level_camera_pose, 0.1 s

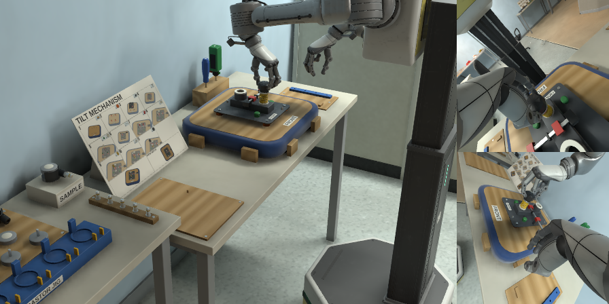R 348 936 2391, -1 100 0, -98 -1 -19, 26, tips 15 29 134, 26 72 136, 7 72 135, -11 43 71. L 129 928 2244, 1 100 1, -78 0 63, 38, tips 14 -23 134, 26 -78 135, 5 -77 135, -11 -46 60. Base. Camera 1116, 0 48 88, 100 0 0
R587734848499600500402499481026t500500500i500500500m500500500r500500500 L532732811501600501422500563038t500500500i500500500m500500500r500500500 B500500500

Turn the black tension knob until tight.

Rt500499499 L532732811500600500436500577024t505449477i497527491m500525489
